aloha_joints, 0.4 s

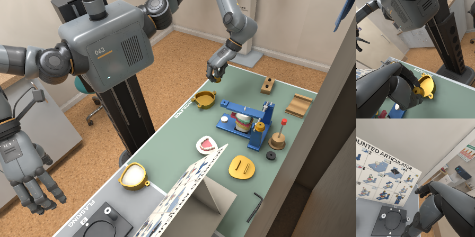R joints 45 131 -40 114 -67 53 -159, 469 -379 309, -1 0 -100, 98 -17 -1, 96, tips 17 -13 122, 29 106 123, 6 107 125, -18 107 121. L joints 73 118 -84 135 141 -66 -91, 325 298 119, -1 -3 -100, 26 97 -3, 17, tips 17 -28 123, 25 -61 124, 6 -63 124, -14 -43 56. Torso joints 662. Base. Camera 888 -261 766, -57 34 -75, 63 77 -14
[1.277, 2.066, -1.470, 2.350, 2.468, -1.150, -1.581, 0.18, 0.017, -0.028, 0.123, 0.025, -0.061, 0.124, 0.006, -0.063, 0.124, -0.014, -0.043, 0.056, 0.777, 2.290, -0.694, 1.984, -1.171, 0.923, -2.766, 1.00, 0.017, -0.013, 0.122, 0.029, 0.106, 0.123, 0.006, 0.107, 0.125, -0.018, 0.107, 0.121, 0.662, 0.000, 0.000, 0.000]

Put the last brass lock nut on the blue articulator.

[1.290, 1.996, -1.446, 2.272, 2.476, -1.179, -1.558, 0.02, 0.018, -0.040, 0.121, 0.025, -0.056, 0.123, 0.006, -0.057, 0.122, -0.013, -0.042, 0.057, 0.773, 2.285, -0.690, 1.981, -1.175, 0.925, -2.765, 1.00, 0.017, -0.013, 0.122, 0.029, 0.106, 0.124, 0.006, 0.107, 0.125, -0.018, 0.107, 0.121, 0.662, 0.000, 0.000, 0.000]
